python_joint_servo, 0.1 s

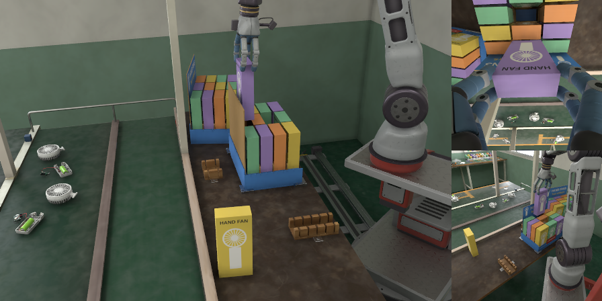R joints 66 9 98 3 68 -121, 504 -454 401, 8 -6 -100, 59 81 0, 81, tips 18 -49 147, 18 48 147, -18 48 147, -18 -49 147. Torso joints 381. Base. Camera 1546 492 834, -62 -63 -47, -70 72 -4
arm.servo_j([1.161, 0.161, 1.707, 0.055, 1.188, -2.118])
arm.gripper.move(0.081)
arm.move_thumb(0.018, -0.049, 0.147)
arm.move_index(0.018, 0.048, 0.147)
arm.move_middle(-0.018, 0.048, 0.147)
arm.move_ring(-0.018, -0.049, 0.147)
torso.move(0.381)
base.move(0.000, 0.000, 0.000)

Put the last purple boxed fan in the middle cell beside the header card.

arm.servo_j([1.156, 0.175, 1.717, 0.055, 1.164, -2.113])
arm.gripper.move(0.066)
arm.move_thumb(0.018, -0.037, 0.146)
arm.move_index(0.018, 0.027, 0.146)
arm.move_middle(-0.018, 0.028, 0.146)
arm.move_ring(-0.018, -0.026, 0.145)
